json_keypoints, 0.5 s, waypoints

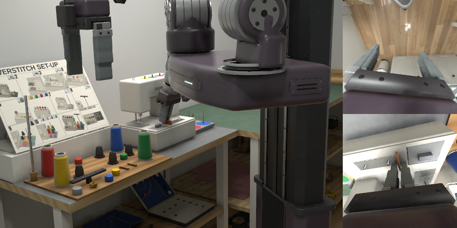R 2 -721 106, 17 -24 -96, 81 59 0, 12. L 373 181 433, 0 0 -100, -40 92 0, 94. Base. Camera 451 1006 537, -26 -94 -23, -96 27 -3
{"right": {"points": [-18.5, -692.3, 220.6, -10.6, -730.6, 106.1, 15.0, -711.8, 105.9]}, "left": {"points": [373.0, 180.4, 553.1, 350.2, 233.0, 433.2, 395.4, 128.4, 433.0]}, "base": [0.0, 0.0, 0.000]}

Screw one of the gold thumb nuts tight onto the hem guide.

{"right": {"points": [16.7, -658.9, 252.1, 11.2, -697.8, 135.8, 52.7, -667.3, 135.0]}, "left": {"points": [372.9, 180.5, 553.1, 350.1, 233.1, 433.3, 395.3, 128.4, 433.0]}}
